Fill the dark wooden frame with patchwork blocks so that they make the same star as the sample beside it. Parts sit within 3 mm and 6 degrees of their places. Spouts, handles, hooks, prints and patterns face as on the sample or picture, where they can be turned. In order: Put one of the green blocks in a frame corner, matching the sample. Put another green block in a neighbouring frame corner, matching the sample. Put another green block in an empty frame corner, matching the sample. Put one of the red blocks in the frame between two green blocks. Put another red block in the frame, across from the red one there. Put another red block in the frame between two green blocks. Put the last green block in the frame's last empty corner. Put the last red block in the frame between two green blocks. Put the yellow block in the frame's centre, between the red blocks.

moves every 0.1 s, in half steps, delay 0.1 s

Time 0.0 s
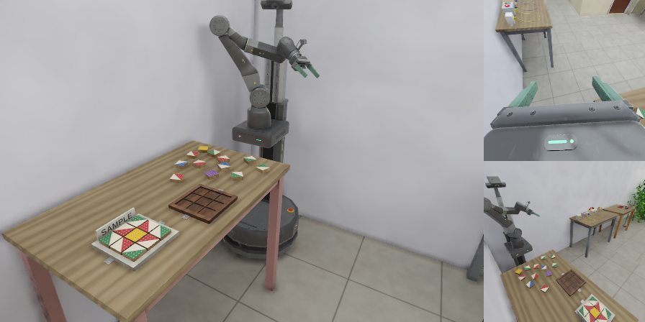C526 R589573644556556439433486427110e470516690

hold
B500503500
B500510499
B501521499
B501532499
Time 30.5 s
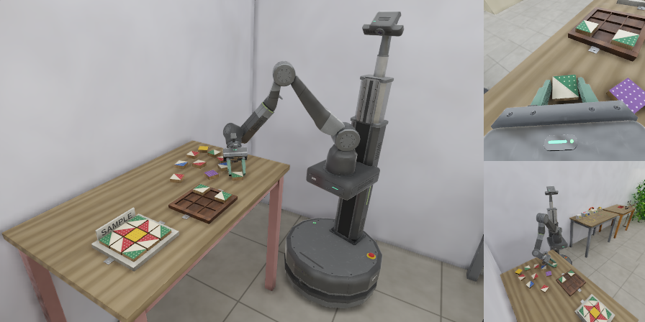C526 R497666551512558419401501486049e549563604

R502498501500500500490
R503498499499500502490
R503498499499500502490
hold
hold
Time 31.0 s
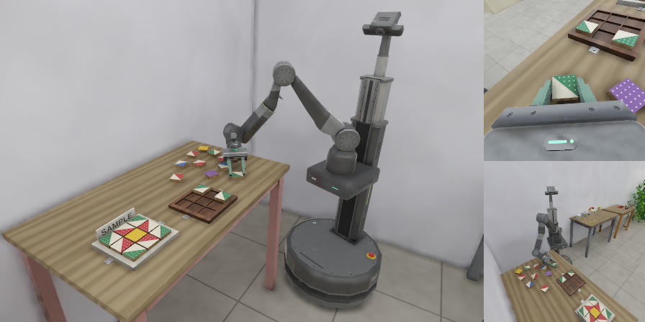C526 R497666551512557419401500486049e549563604

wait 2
R503480499
R497462496500502500500
R484448480500508500500
R466446458500516500500
R449458438500522500500
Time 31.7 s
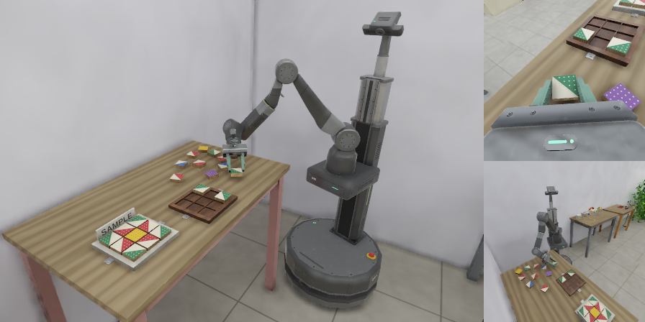C526 R495659550510557419401500488049e552560603

R439472428500524500500
R435484423500526500500
R433492422499526502500
R431496421499526502500
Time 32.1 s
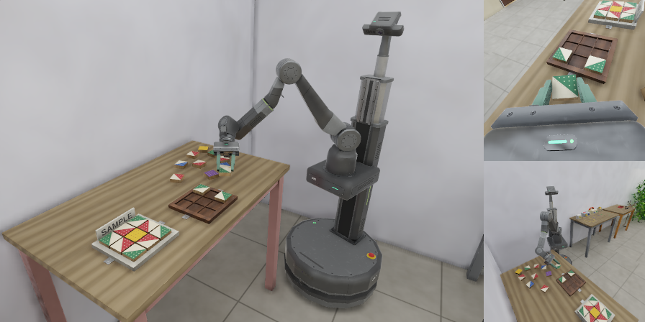C526 R481653533494558419400501508049e552560592

R430500423500526500500
R432498424500526500500
R432500424501526503500
R433500422501528503500
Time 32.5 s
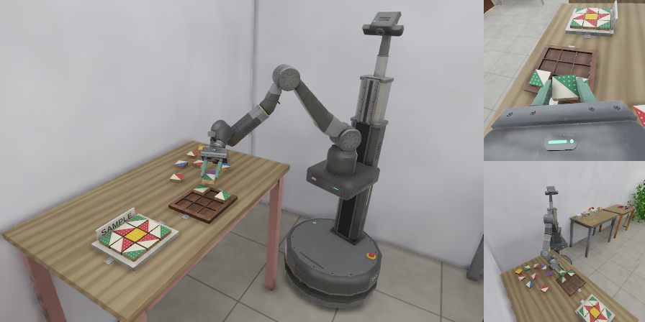C526 R468653518481558421403501524049e549565584

R434504425499528502500
R436508429499526502500
R441512436499522502500
R458516452499518502500
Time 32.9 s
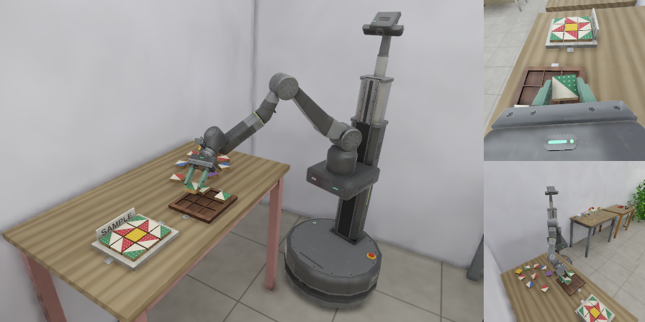C526 R453654501466558426409501542049e545572573

R474520472499514502500
R491518488
R497514496
hold
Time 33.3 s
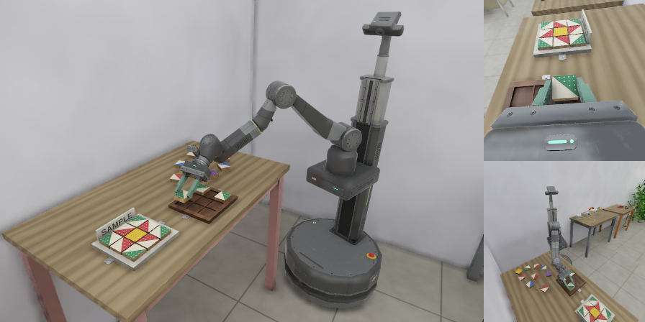C526 R446658493458557429414500551049e543579567

hold
R504498500
hold
hold
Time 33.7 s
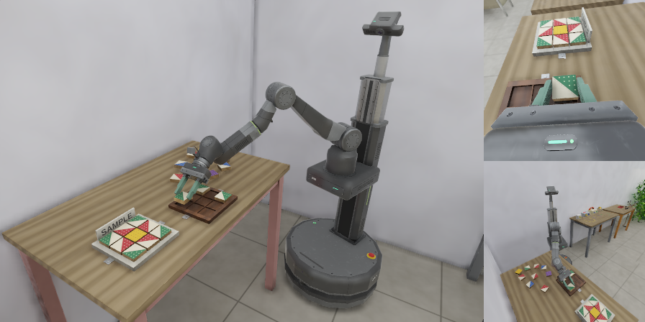C526 R446659493458557429414500551049e542579567

hold
hold
hold
hold
hold
hold
R503496499
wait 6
R504508502503500499500
R504518502504500497500
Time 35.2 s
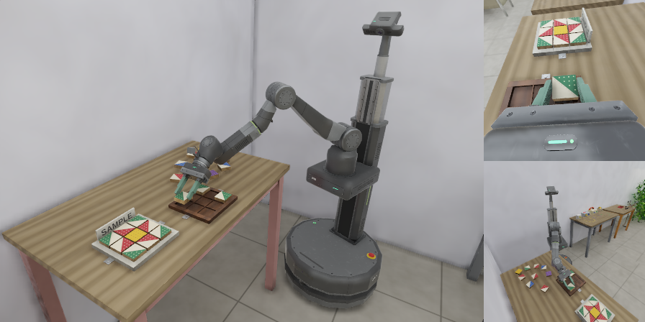C526 R447659493458557429414500551049e542579567

R504520502
R502514501
R503510499
R503508499
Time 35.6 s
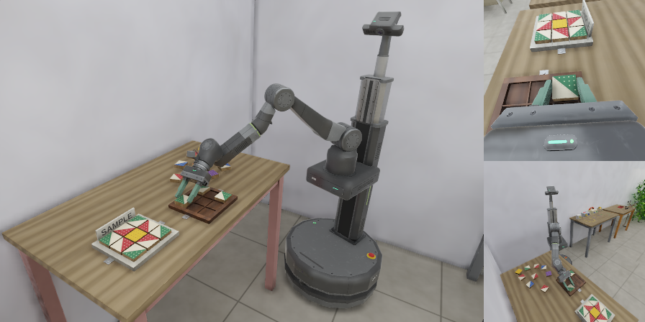C526 R446663494459559430414501551049e541581567

hold
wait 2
R502498501500502500518
hold
hold
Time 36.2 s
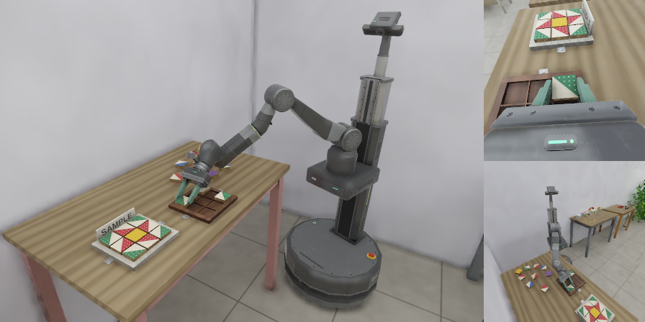C526 R447664494459559430414501551049e541582566

hold
hold
R503498499
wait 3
R504480502
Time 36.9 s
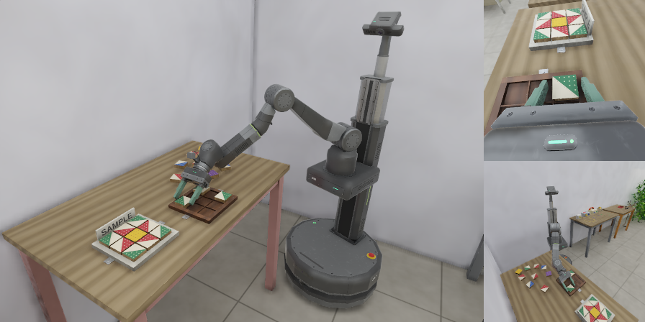C526 R447664494459559430414501551067e541582566

R502460508
R504452534
R507454563499498502500
R509466587
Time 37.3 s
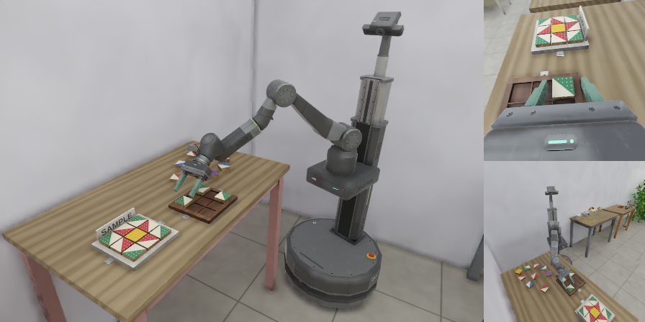C526 R447657498459559430414500551067e543577569

R510480599
R510490603
R510494603
R510498603
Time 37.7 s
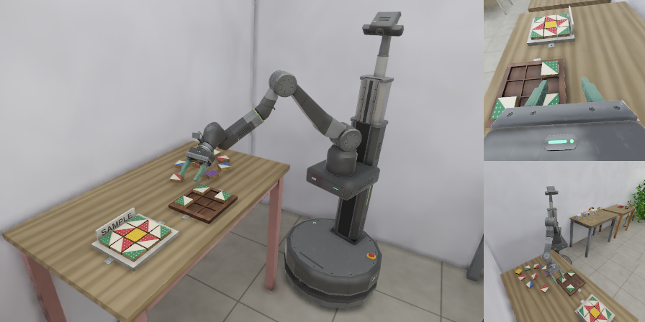C526 R448653520459558430414500551067e545570580

R510498603501498498500
R510498603
R510498603500500500500
R510498603
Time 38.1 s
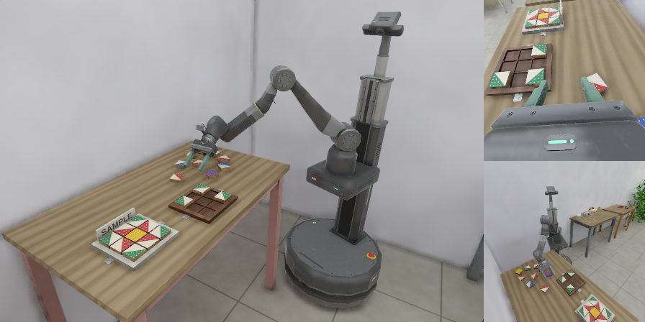C526 R449653543460558430414501550067e546566593

R510498603
R510500603500498500500
R511502602
R509504596499500502500
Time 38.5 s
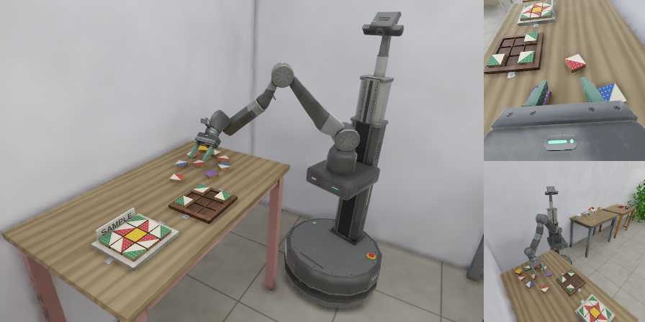C526 R451653566460558429413501550067e547565605

R507506588
R505514566
R502518542
R502510517
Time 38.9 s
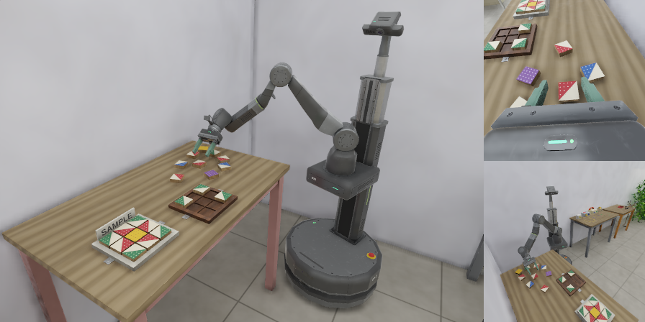C526 R451656584459557429413500550067e547567616

hold
hold
R500498500
R499502497
R495524488
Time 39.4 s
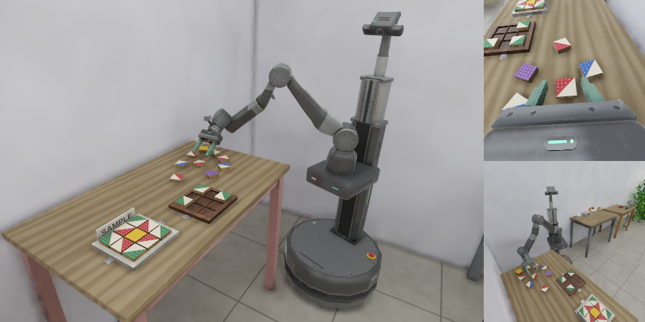C526 R451656584459557429413500550067e546567617

R490544481
R493542485
R498528492500500500460
R501512498500500500460
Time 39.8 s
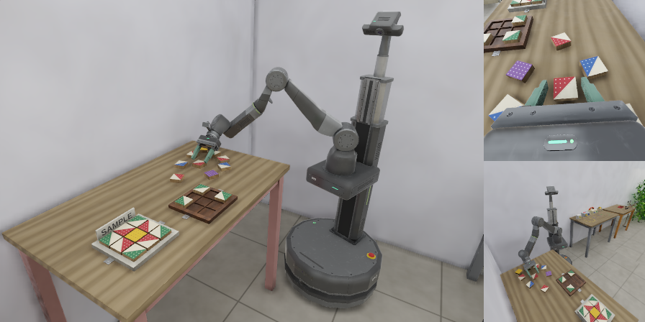C526 R449664581459557429413500550067e542572615

R503504499500500500460
hold
R503498499500500500460
R503498499500500500490
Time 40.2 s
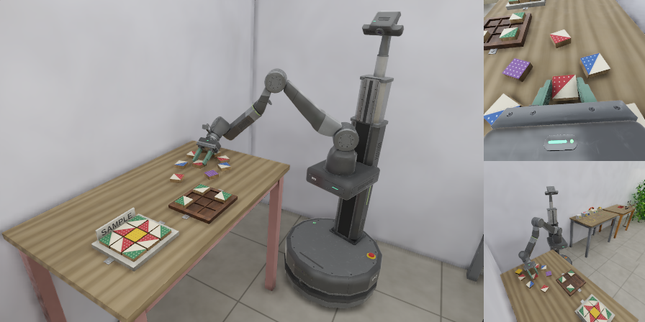C526 R449666581459557429413501550049e541573615

R503498499500500500490
R503498499500500500490
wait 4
R503480499
R503460495
R504446475
R504444447
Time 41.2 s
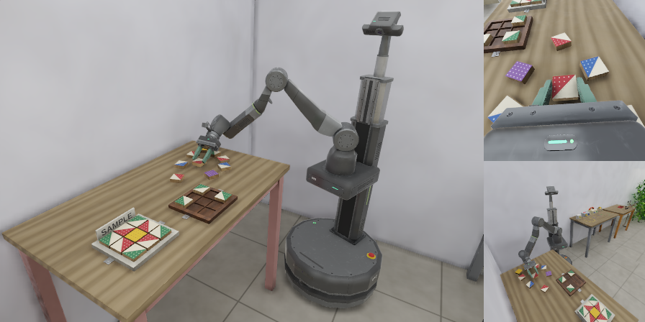C526 R449662580460558429413501550049e543571615

R505456421
R506472405
R507484399
R505490398499502502500
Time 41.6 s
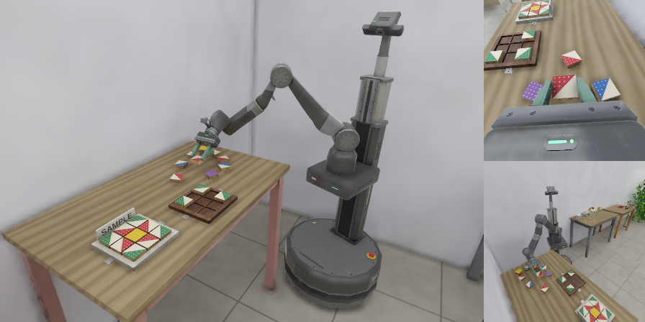C526 R450653562460558429413501550049e547565603

R505496398
R508498397
R508498397
R505498398
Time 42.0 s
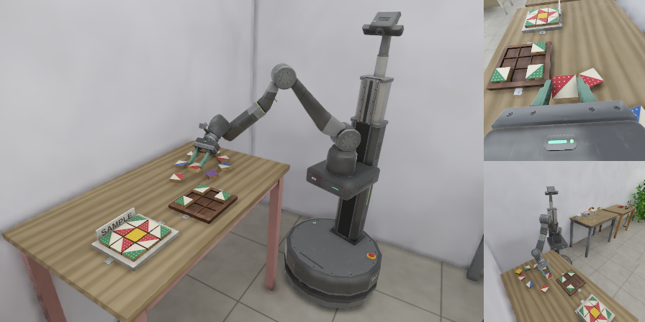C526 R451652542459557429414501551049e547565593

R505500398
R507502399
R507504404
R506508414
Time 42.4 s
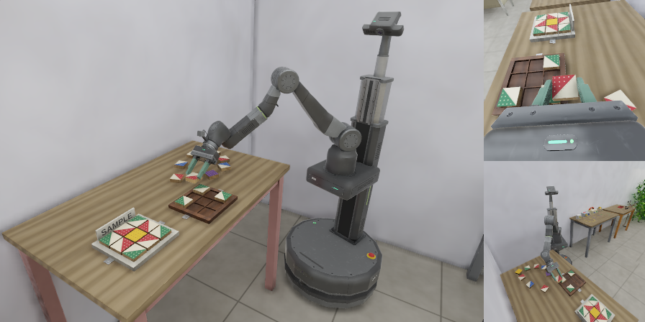C526 R452653520459557429414501551049e548567581

R505516437
R505520462
R503516481
R502512496
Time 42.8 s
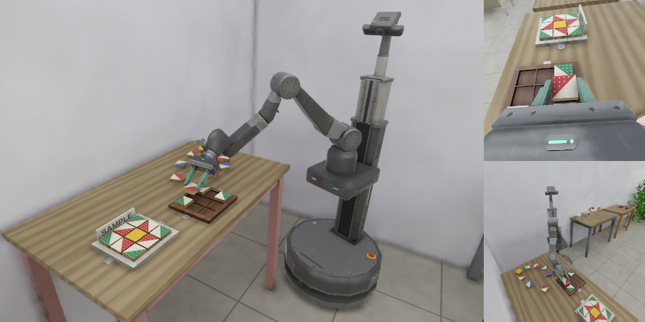C526 R453657506459557429414501551049e547570573

R502506501
R502500501502500501500
hold
hold
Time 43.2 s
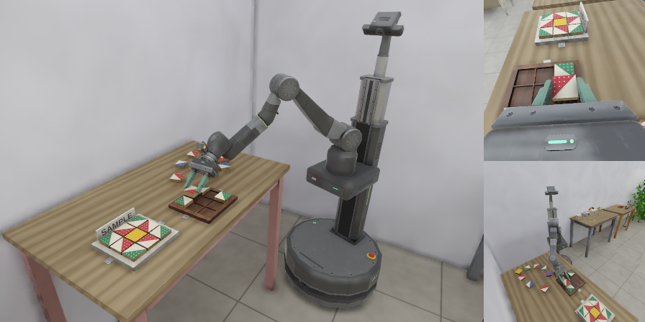C526 R453659505459557429414500551049e546572572

hold
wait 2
R504508502501500498500
R505518503
R504518502
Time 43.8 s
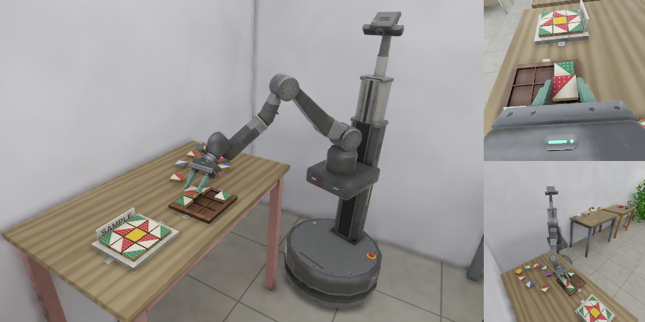C526 R453660505459558430414500551049e546572572

R503514499
R503510499502500501500
R502508501
hold
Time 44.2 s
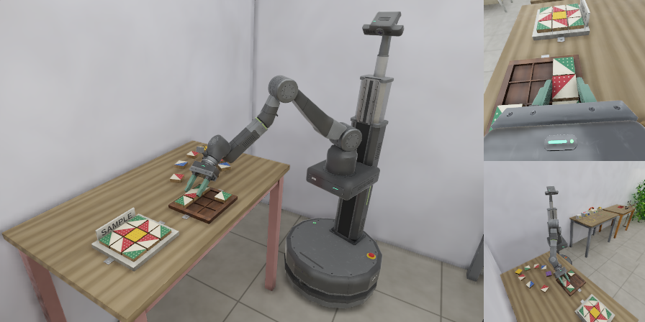C526 R453663505459559430414500551049e545573571

R503500499
hold
hold
R502498501500500500518
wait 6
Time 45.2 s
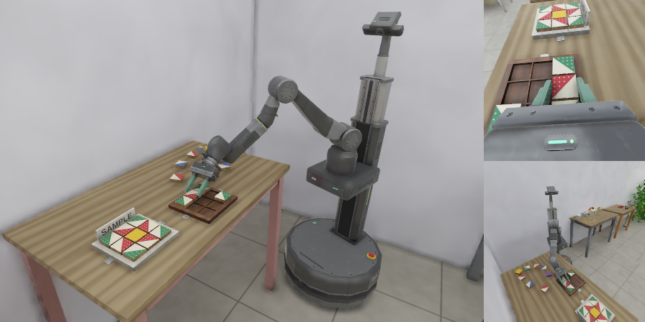C526 R453664505459559430414500551049e545574571

hold
hold
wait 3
R504478502
R502460508500504500500
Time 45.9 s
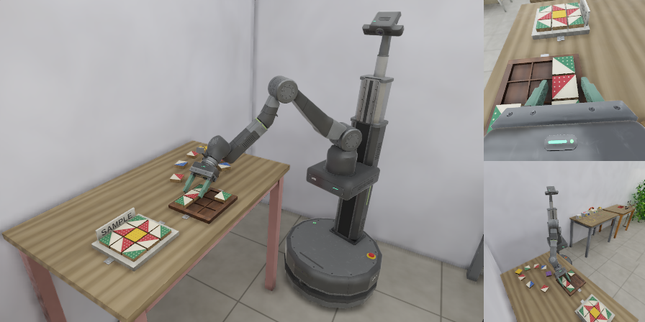C526 R453664505459559430414500551067e545574571

R497454535501514498500
R493460562502524496500
R492470582505532496500
R492482589506536494500
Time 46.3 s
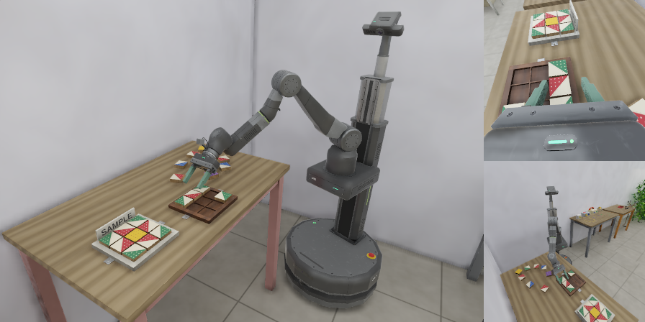C526 R452655513453560435419501559067e549567575

R491492591507536492500
R490496593506536494500
R490498593505538496500
R493498592505538496500
